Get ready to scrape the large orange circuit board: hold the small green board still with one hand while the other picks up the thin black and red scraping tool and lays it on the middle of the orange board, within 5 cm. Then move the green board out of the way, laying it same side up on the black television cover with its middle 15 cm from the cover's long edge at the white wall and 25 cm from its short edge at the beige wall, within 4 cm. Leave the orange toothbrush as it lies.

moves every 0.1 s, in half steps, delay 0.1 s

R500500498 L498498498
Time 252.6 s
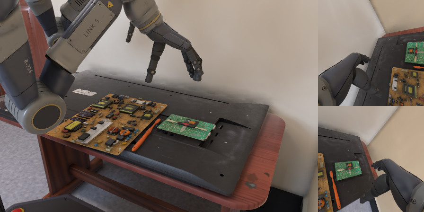C525 R509550407500600500596500527096t515488623i521606624m504606625r487607622l472604602e438554372 L489540479500600500404500473096t515512623i521394624m504394625r487393622l472396602e410540495

Rm500498500
R498498498i498500500m500481499r500489501l500498501
Ri496500500m500456485r500458494l502476507 L500498498
Ri495500500m502444462r502436467l506446496
Rm502458456r503448447l507438468
Ri498500500m502481468r502475456l504461454
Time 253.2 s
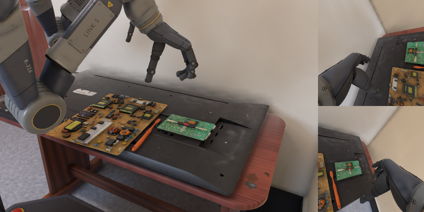C525 R509550407500600500596500527076t515488623i517605624m505553600r488551604l476564606e438554372 L490540479500600500404500473096t515512623i521394624m504394625r487393622l472396602e410539495

Rl502488462
Rm500499493l500500484
Rt500501500i499499500m500500495r500501495l501501494
R502504502500496500500t500509501i499491501 L505506491498500498500
R505514508500490500500t500513501i500489501 L515516485493502495500
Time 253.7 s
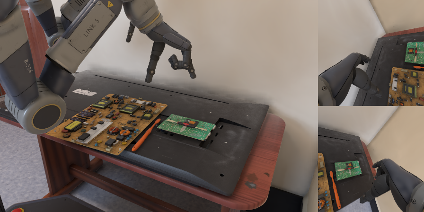C525 R509550407500600500596500527070t515489623i515604624m506543575r490540568l479539560e438554372 L490540479500600500404500473096t515512623i521394624m504394625r487393622l472396602e410539495

R511526515500482500500t500514499i500485496 L530530473489504489500
R516538523502474500500t500512494i500487491 L545544464485506485500
R519544528502470500500t500513486i501485483 L552552457480506484500
R519546530500468500500t500511484i501489486 L554556455478506482500
R521548530500466500500t501511488i501490492 L556558454478506480500
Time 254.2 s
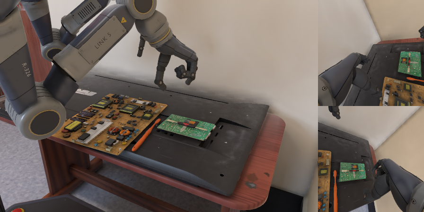C525 R513560413500600500588501547035t515511615i516579612m506544574r490540567l479539559e439556369 L501551470511598485403507477096t515512623i521394624m504394625r487393622l472396602e408548485

R521548530502466498500t501512494i501490498 L556558454478506480500e491530445
R519546532502468498500t501510498i500495500 L556556454478508482500e496522454
R519546532502468500500t501504499i501495500 L556556454478508482500e500518456
R521546532502466500500i500497500 L558558454478506480500e502514464
R521548530502466500500t500499500 L556560454478506480500
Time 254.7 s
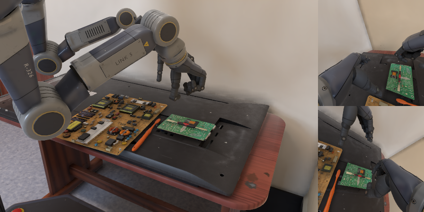C525 R519573422500600500569501572017t517524606i517569608m506543574r490540567l479539559e442556369 L517567456524590463404518481096t515512623i521394624m504394625r487393622l472396602e407556471

R517552529502468500500t500502500 L550560459480506482500
R517560527500472498500t500504500i500499500 L543564466485504485500
R512558517500482498500t500501499i500498499r500500499 L528558477489502489500
R503546508502492500500t500503499i501495498m500500498r500500497l500500498 L511546491
R498526500t500501500i500499500m501500500r500500499l500499500 L500528498
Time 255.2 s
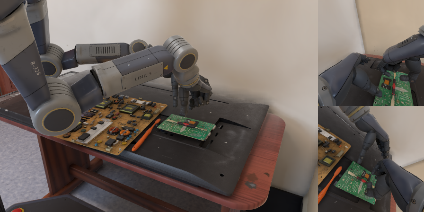C525 R524588429500600500549501587014t517526606i517566607m506543574r490540566l479539559e447554371 L528583447533580449406528482096t515512623i521394624m504394625r487393622l472396602e409557467

R498510498t500503500i500497499m500500499r500500499l500500499 L498510500
Rt500500501i499502501m500500501r500500501l500500501
hold
Rm500500501
Ri500501500
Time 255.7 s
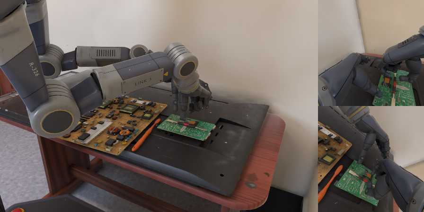C525 R524591429500600500549500587012t517527606i517566608m506543574r490540566l478539559e447555370 L528586447533580450406528482096t515512623i521394624m504394625r487393622l472396602e409557466

hold
R498496496 L498496496
hold
hold
R498502498 L498500498
R498512498 L498512498
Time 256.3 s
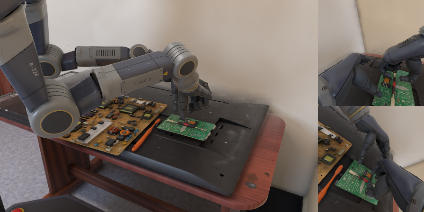C525 R523590429500600500549500587013t517527606i517566607m506543574r490540566l478539559e446555370 L528586447533580450406528482096t515512623i521394624m504394625r487393622l472396602e409557466

R498522496 L496524496
R498528496 L498528496
R498530498e494502501 L498524498
R498524498 L498514498
R498514500
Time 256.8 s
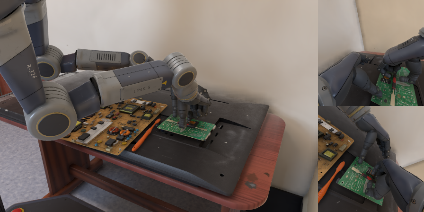C525 R523597429500600500549500587013t517527606i517566607m506543574r490540566l478539559e445556369 L528591447534579449406528481096t516512623i521394624m504394625r487393622l472396602e408558465

R500508498
Lt497501500
hold
Lt496501500
Rt500504500i500496500
Rt500505500i500495500 Lt495501499
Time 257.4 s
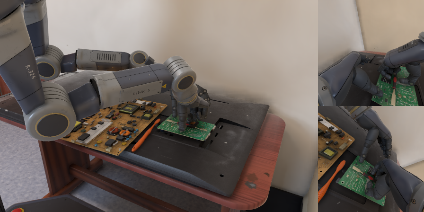C525 R523599428500600500549500587013t517527606i517566607m506543574r490540566l478539559e445556368 L528591447533580449406527481096t517512623i521394624m504394625r487393622l472396602e409558465

hold
Ri501495500 Lt495501499
Ri501495500 Lt494501499
Rt501501500i501495500
Rt500502500i500495500
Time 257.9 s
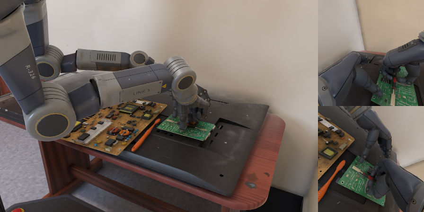C525 R523599428500600500549500587004t517533606i518560608m506543574r490540566l478539559e445556368 L528592447533580449406527481096t516512623i521394624m504394625r487393622l472396602e409558465

Rt500503500i500495500
Rt500504500i500495500
Rt500504500i500495500 Lt494501499
Rt500501499i500498499
Rt501502497i501497497m500500497r500501498l501500498 Lt493500499
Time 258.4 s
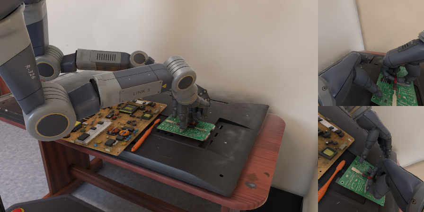C525 R523599428500600500549500587000t517535607i519554609m506543574r490540566l478539559e445556368 L528591447533580449406527481096t516512623i521394624m504394625r487393622l472396602e409558465

R500500500r500500497 Lt493501498
R500492500t501504498i501495498m500500497l501500497 Lt492501498
R500484500t500504499m500500497r500500497 Lt494503498
R498474500m500500497r500500497l500500498 Lt495502498
R498468498 Lt495501498
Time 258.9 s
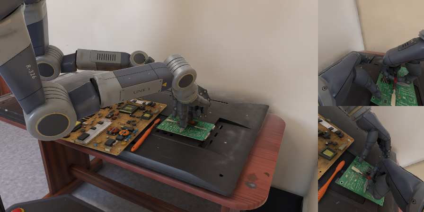C525 R523597428500600500549500587000t518534606i519554609m506543570r490540563l479539556e445556369 L528591447533580449406527481096t513513622i521394624m504394625r487393622l472396602e409558465

R498466498m500500498r500501498l500501498
R500468500 Lt497501499
R500480500
Lt503501500
R500498498m500501499r500501499 Lt499501500
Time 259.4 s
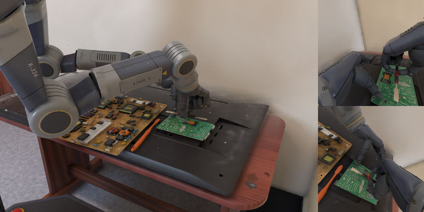C525 R523590429500600500549500587000t517534607i519554609m506543567r490541560l479540554e446555370 L528591447533580449406527481096t513515620i521394624m504394625r487393622l472396602e409558465

Lt502501500
R496498498 Lt498500500
R480498496500498500500 Lt496499500
R457496494500496500500 Lt496498500
R427494491500494500500 Lt501498500
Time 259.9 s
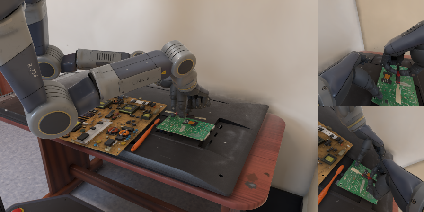C525 R521589428500600500549500587000t517534607i519554609m506544566r490542559l479540554e445556369 L528592447533580449406527481096t515516621i521394624m504394625r487393622l472396602e409558465

R405492489500494500500 Lt497497500
R397492494500494500500 Lt499497501
R396494502500494500500 Lt496496501
R397496516500494502500 Lt499496502
R401500532500496502500 L500502498t497495502
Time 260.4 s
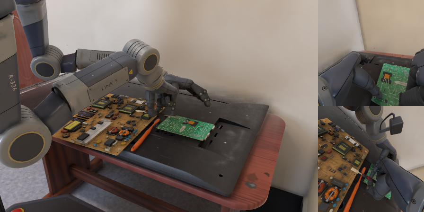C525 R494588428501600500544500590000t517534607i519554609m506544566r490542559l479540554e435561348 L527592447533580449406527482096t515515620i521394624m504394625r487393622l472396602e409558465

R406504547 Lt498495502
R413506557 Lt502495502
R421510558 Lt497495501
R429516553 Lt497496501
R453532535 Lt500497501
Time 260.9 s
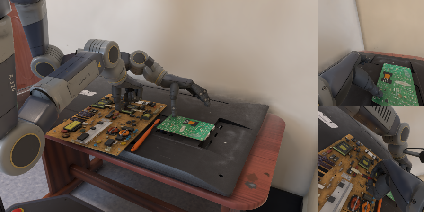C525 R472589441500600500543500590000t517534607i519554609m506544566r490542559l479540554e435561348 L527592447533580449406527482096t517512622i521394624m504394625r487393622l472396602e409558465

R479544516 Lt496497501
R496538502 Lt499498501
R500524498 Lt496498500
R500510498 Lt495499500
hold
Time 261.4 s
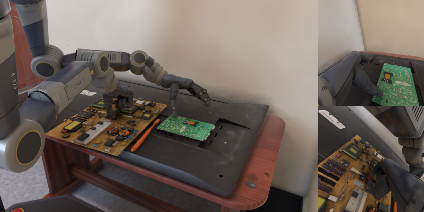C525 R466598446500600500542500591000t517534607i519554609m506544566r490542559l479540554e434561348 L528591447533580449406527482096t518511623i521394624m504394625r487393622l472396602e409558465

R500500498
hold
Lt495500499
hold
hold
Lt494499500
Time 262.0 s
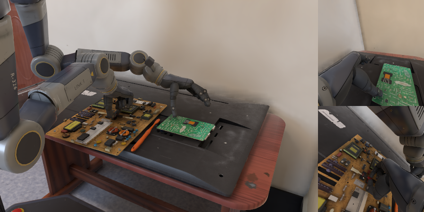C525 R466598446500600500542500591000t517534607i519554609m506544566r490542559l479540554e435561348 L528591447533580449406527481096t517511622i521394624m504394625r487393622l472396602e409558465

hold
Lt496498500
Lt496497500
Lt496496500
hold
Rt500503499i500497498 Lt496496501
Rt500501500i500499500
Rt500499500i500501500 Lt496498500
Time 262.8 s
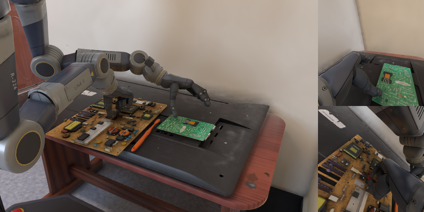C525 R466598446500600500542500591000t517534607i519554609m506544566r490542559l479540554e434561348 L527591447533580449406527481096t517508623i521394624m504394625r487393622l472396602e409558465

Rt500497500i500503500 Lt496500499
Rt500496500i500504500
Rt500494501i499509500m500499503r500500502l500500502
Rt500499499i499507499m500499505r500499505l500499504
Rm500500506
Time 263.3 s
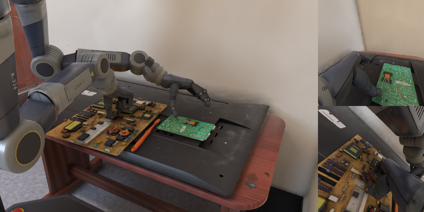C525 R466598446500600500542500591009t517529607i518561609m506543569r490541561l478540556e434561348 L528591447533580449406527481096t517507623i521394624m504394625r487393622l472396602e409558465

R500494500m500500505r500499504l501499503
R500478500l500500502e493498509
R500460496r500500502 L500498496
R500442480500502500500l500500501 L500480496e498498504
R504436459500506500500 L497464492502496502500e498500496
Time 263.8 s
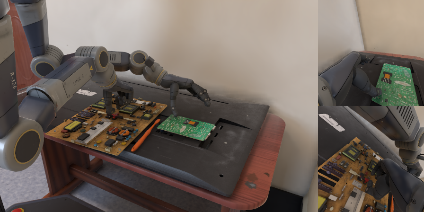C525 R466592445500600500543500590007t517531606i518563608m507543574r490540566l478539559e434561349 L528591447533580449406527482096t515507623i521394624m504394625r487393622l472396602e409558465

R510452433500510500500 L494466482503484508500t501503501e495510466
R511470410500514500500 L494478475503472512500t502504501
R515478402500518500500 L493492469505468514500t502504500
R515478402498518500500 L491502471505468514500
R515480402498516500500 L491506473505466514500
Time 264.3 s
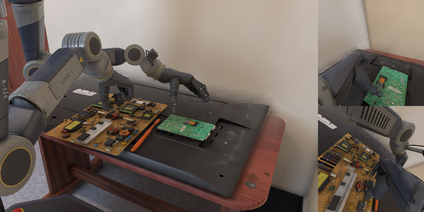C525 R470581421500600501555500583007t517531606i518563608m507543574r490540566l479539559e436561330 L526586440535585460410518461096t515512623i521394624m504394625r487393622l472396602e407561451

R513480402500516500500 L491508473506466516500
R513480402498516500500e511470405 L491508473506466516500
R513480402498516500500e507462405 L493506473505466514500
R513480402500516500500e497452404 L493506473505466514500
R515480402500516500500e485444405 L493506473503468514500
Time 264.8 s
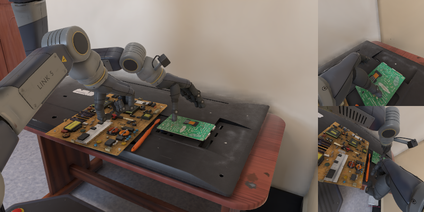C525 R473576397500600500566500575007t517531606i518563608m507543574r490540566l479539559e438554309 L524588434533591474423510437096t515512623i521394624m504394625r487393622l472396602e411560453

R513478406498516500500e477436410 L494506475503468514500
R512480412498516500500 L494506475503470514500
R510486433500512500500 L494504478503476510500
R506490455500508500500 L497502486503484506500
R500494480 L497500494500492504500
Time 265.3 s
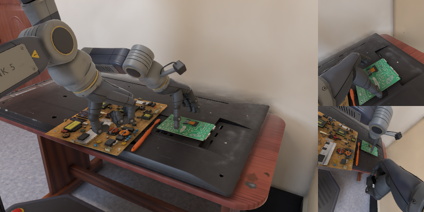C525 R476571375500600501575500566007t517531606i518563608m507543574r490540566l479539559e431536286 L522590428529595485441505419096t515512623i521394624m504394625r487393622l472396602e427557458

L498500500
hold
R500500500
hold
R498500500
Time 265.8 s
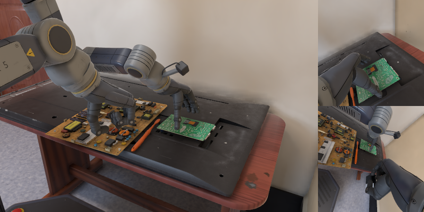C525 R476571373500600500576500565007t517531606i518563608m507543574r490540566l479539559e429534284 L522590428528595486443505418096t515512623i521394624m504394625r487393622l472396602e429557458

hold
hold
R498500502
R498502502 L498500502
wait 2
Lt501505499i500497499m500496500r500497499l499498499
Lt501508497i501493497m500490498r499492497l497495497
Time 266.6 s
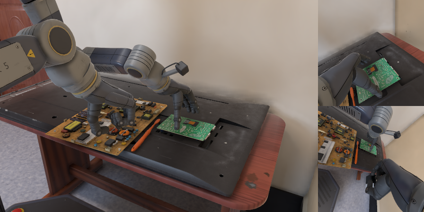C525 R476571373500600500576500565007t517531606i518563608m507543574r490540566l479539559e429534284 L522590428528595486443505418096t515512623i521394624m504394625r487393622l472396602e429557458

Li502493497r499492497
Li502494497l497495497
Li501494497m500498500l498495496
Li500494497
Li500494497l499496497
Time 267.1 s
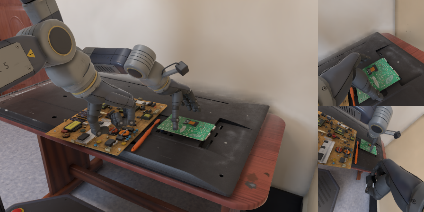C525 R476571373500600500576500565007t517531606i518563608m507543574r490540566l479539559e429534284 L522590428528595486443505418096t516520620i523389622m504384623r487385619l468390599e429557458

Li500494497l499496497
Li501494497l499496497
Li501494497
Li501494497
Li500494496
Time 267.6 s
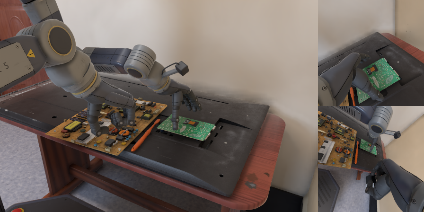C525 R476571373500600500576500565007t517531606i518563608m507543574r490540566l479539559e429534284 L522590428528595486443505418096t516521620i523382619m504384624r487385618l467385595e429557458

Li500494496
L498502500i500494496
L498514498
L496528496500502500500i501494496
L496532496i501495496
L496528496
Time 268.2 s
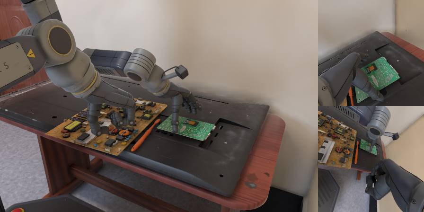C525 R476571373500600500576500565007t517531606i518563608m507543574r490540566l479539559e429534284 L522593427527595486442504418096t516520620i523376615m504384624r487385618l467385595e428557458

L493518491
L491506487i500497498
L493500491i500496497
hold
Li500499499
